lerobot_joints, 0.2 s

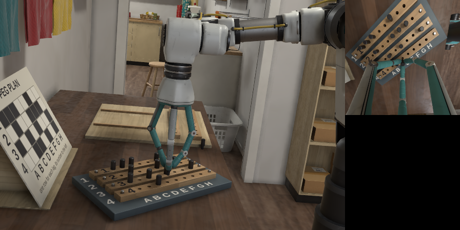R joints 83 11 -87 108 81 -94 -54, 477 119 81, 0 0 -100, -86 50 0, 8, tips 0 -10 199, 10 5 199, -10 6 200. Torso joints 332. Base. Camera 471 1026 453, 1 -96 -27, -100 -3 9
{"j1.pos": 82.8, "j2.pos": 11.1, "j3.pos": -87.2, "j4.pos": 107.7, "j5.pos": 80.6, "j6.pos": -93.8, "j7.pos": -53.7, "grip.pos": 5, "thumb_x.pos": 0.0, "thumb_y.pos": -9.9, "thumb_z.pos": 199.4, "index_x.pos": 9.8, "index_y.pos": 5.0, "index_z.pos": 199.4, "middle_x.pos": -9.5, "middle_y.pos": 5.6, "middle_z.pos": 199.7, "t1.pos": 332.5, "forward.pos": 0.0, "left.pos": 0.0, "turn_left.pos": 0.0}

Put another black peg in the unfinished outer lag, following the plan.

{"j1.pos": 82.5, "j2.pos": 11.1, "j3.pos": -87.4, "j4.pos": 107.8, "j5.pos": 80.1, "j6.pos": -93.5, "j7.pos": -53.7, "grip.pos": 0, "thumb_x.pos": 0.0, "thumb_y.pos": -3.9, "thumb_z.pos": 197.5, "index_x.pos": 1.5, "index_y.pos": 0.3, "index_z.pos": 196.4, "middle_x.pos": -0.7, "middle_y.pos": 1.3, "middle_z.pos": 196.6, "t1.pos": 332.5, "forward.pos": 0.0, "left.pos": -0.1, "turn_left.pos": 0.0}
